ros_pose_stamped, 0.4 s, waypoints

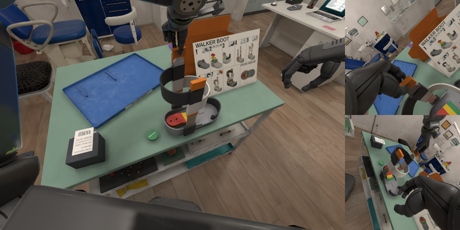R 431 -267 368, -3 -10 -99, 48 87 -10, 23, tips 12 21 104, 20 57 105, 5 57 105, -8 34 56, -18 32 50. L 566 49 363, 0 -4 -100, -91 -41 1, 9, tips 14 -29 105, 20 -51 105, 4 -49 105, -8 -36 47, -18 -35 43. Base. Head 8 54. Camera 126 8 605, 58 8 -81, 14 -99 0
right_pose: {position: {x: 0.4307, y: -0.2666, z: 0.3684}, orientation: {x: -0.246, y: -0.968, z: 0.050, w: 0.003}}
right_gripper: {position: 0.0228}
right_thumb: {thumb_x: 0.0122, thumb_y: 0.0214, thumb_z: 0.1042}
right_index: {index_x: 0.0205, index_y: 0.0568, index_z: 0.1054}
right_middle: {middle_x: 0.0054, middle_y: 0.0568, middle_z: 0.1051}
right_ring: {ring_x: -0.0081, ring_y: 0.0337, ring_z: 0.0556}
right_little: {little_x: -0.0179, little_y: 0.0324, little_z: 0.0499}
left_pose: {position: {x: 0.5663, y: 0.0488, z: 0.3633}, orientation: {x: 0.838, y: -0.545, z: 0.012, w: 0.014}}
left_gripper: {position: 0.0086}
left_thumb: {thumb_x: 0.0137, thumb_y: -0.0285, thumb_z: 0.1048}
left_index: {index_x: 0.0201, index_y: -0.0507, index_z: 0.1051}
left_middle: {middle_x: 0.0039, middle_y: -0.0487, middle_z: 0.1048}
left_ring: {ring_x: -0.0083, ring_y: -0.0357, ring_z: 0.0469}
left_little: {little_x: -0.0184, little_y: -0.0352, little_z: 0.0425}
base: {forward: 0.0000, left: 0.0000, turn_left: 0.000}
head: {pan: 0.138, tilt: 0.943}

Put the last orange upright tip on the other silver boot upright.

right_pose: {position: {x: 0.4308, y: -0.2656, z: 0.3687}, orientation: {x: -0.246, y: -0.968, z: 0.050, w: 0.003}}
right_thumb: {thumb_x: 0.0121, thumb_y: 0.0215, thumb_z: 0.1042}
right_index: {index_x: 0.0204, index_y: 0.0574, index_z: 0.1057}
right_ring: {ring_x: -0.0081, ring_y: 0.0336, ring_z: 0.0556}
right_little: {little_x: -0.0175, little_y: 0.0326, little_z: 0.0494}
left_pose: {position: {x: 0.5679, y: 0.0493, z: 0.3518}, orientation: {x: 0.840, y: -0.542, z: 0.012, w: 0.015}}
left_gripper: {position: 0.0000}
left_thumb: {thumb_x: 0.0142, thumb_y: -0.0496, thumb_z: 0.0967}
left_index: {index_x: 0.0180, index_y: -0.0413, index_z: 0.1014}
left_middle: {middle_x: 0.0044, middle_y: -0.0374, middle_z: 0.0993}
left_ring: {ring_x: -0.0083, ring_y: -0.0359, ring_z: 0.0468}
left_little: {little_x: -0.0182, little_y: -0.0352, little_z: 0.0425}
base: {forward: 0.0001, left: 0.0000, turn_left: -0.001}
head: {pan: 0.147, tilt: 0.942}
